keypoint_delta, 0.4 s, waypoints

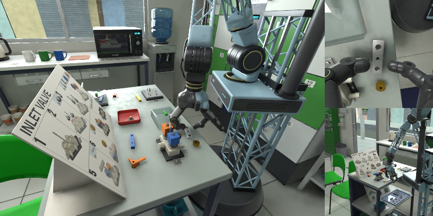R 120 401 530, 1 100 0, 99 -1 10, 30, tips 0 -28 158, 30 125 157, 0 25 160, -30 125 157. Camera 427, 1 50 86, 100 -2 0

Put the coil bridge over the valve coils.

R500504500500499500500499500t500501500i500500500m500500500
